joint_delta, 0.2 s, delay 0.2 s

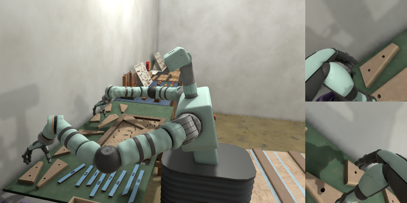R joints 77 56 -51 80 75 -85 75, 696 -262 65, -1 0 -100, 98 -17 -1, 77, tips 13 -6 105, 18 84 106, 4 84 105. L joints 74 61 -43 77 78 -85 67, 698 333 89, -1 -1 -100, -98 -22 1, 73, tips 13 4 104, 18 -82 106, 3 -82 105. Torso joints 145. Base. Camera 89 1004 638, 18 -93 -32, -98 -20 4

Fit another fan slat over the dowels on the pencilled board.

R500502500503501499502501t500500500m500501500 L543394482329437569420500t500500500i500500500m500500500 B500500500
